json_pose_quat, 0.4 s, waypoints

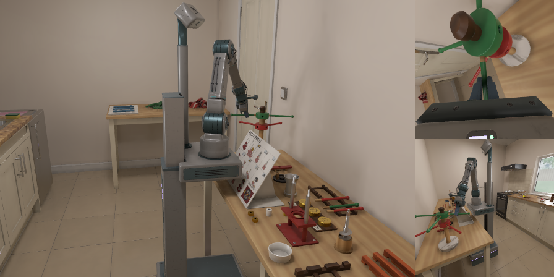R 371 461 287, 40 43 -81, -23 -81 -54, 11. Base. Camera -288 -1566 760, 19 94 -29, 98 -19 1
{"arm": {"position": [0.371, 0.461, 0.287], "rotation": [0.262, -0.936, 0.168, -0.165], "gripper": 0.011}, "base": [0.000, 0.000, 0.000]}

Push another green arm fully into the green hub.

{"arm": {"position": [0.374, 0.460, 0.288], "rotation": [0.023, -0.980, 0.146, -0.135], "gripper": 0.000}}
